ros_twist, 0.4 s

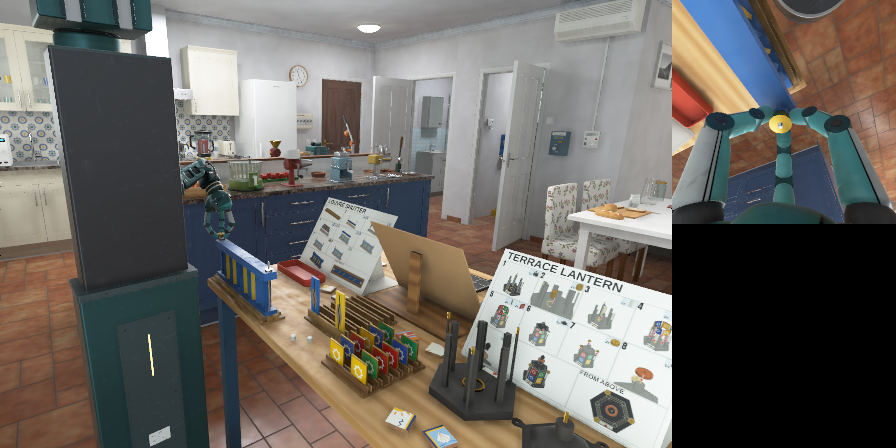R 330 -390 177, 1 -1 -100, 89 46 0, 20, tips 0 -23 152, 14 8 152, -14 8 152. Base. Camera -1031 191 589, 74 -62 -25, -64 -77 2

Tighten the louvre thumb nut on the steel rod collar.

twist: {linear: {x: 0.001, y: 0.000, z: 0.000}, angular: {x: -0.01, y: 0.00, z: 1.41}}
gripper: {position: 0.024}
thumb: {thumb_x: 0.000, thumb_y: -0.010, thumb_z: 0.002}
index: {index_x: 0.009, index_y: 0.006, index_z: 0.003}
middle: {middle_x: -0.010, middle_y: 0.006, middle_z: 0.003}
cmd_vel: {linear: {x: 0.000, y: 0.000}, angular: {z: 0.000}}
